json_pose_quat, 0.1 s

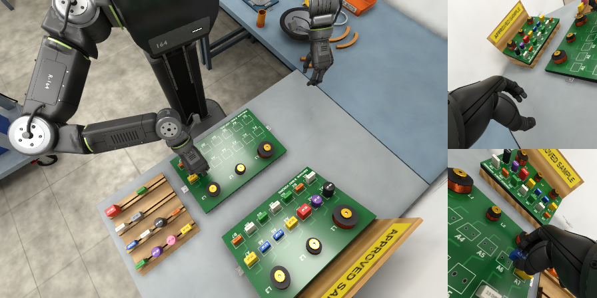R 458 -124 56, -1 0 -100, 99 15 -1, 8, tips 12 28 104, 21 48 106, 5 48 105, -8 35 48, -18 35 43. L 382 327 152, 0 0 -100, -97 25 0, 39, tips 12 -14 105, 20 -65 106, 5 -65 105, -8 -33 56, -18 -32 50. Base. Camera 658 -136 702, -32 15 -94, 48 88 -2
{"right": {"position": [0.458, -0.124, 0.056], "rotation": [0.002, -0.652, -0.758, 0.004], "gripper": 0.008, "thumb": [0.012, 0.028, 0.104], "index": [0.021, 0.048, 0.106], "middle": [0.005, 0.048, 0.105], "ring": [-0.008, 0.035, 0.048], "little": [-0.018, 0.035, 0.043]}, "left": {"position": [0.382, 0.327, 0.152], "rotation": [0.003, 0.612, -0.791, 0.001], "gripper": 0.039, "thumb": [0.012, -0.014, 0.105], "index": [0.020, -0.065, 0.106], "middle": [0.005, -0.065, 0.105], "ring": [-0.008, -0.033, 0.056], "little": [-0.018, -0.032, 0.050]}, "base": [0.000, 0.000, 0.000]}

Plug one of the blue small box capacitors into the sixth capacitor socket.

{"right": {"position": [0.460, -0.117, 0.038], "rotation": [0.002, -0.651, -0.759, 0.001], "gripper": 0.000, "thumb": [0.014, 0.045, 0.098], "index": [0.018, 0.039, 0.102], "middle": [0.004, 0.040, 0.101], "ring": [-0.009, 0.036, 0.047]}, "left": {"middle": [0.005, -0.066, 0.105]}}
